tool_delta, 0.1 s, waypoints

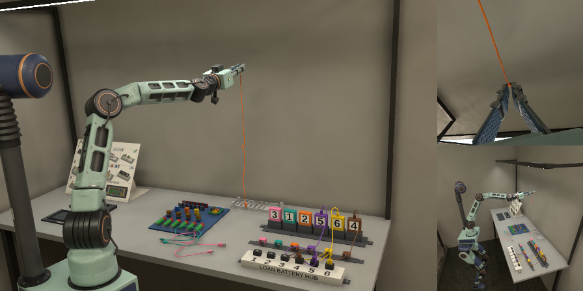R 74 146 1729, 56 -17 81, -82 -1 57, 9. Base. Camera 1644, -2 26 97, 100 6 0

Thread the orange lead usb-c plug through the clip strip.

R500500500500500500491 B501500500
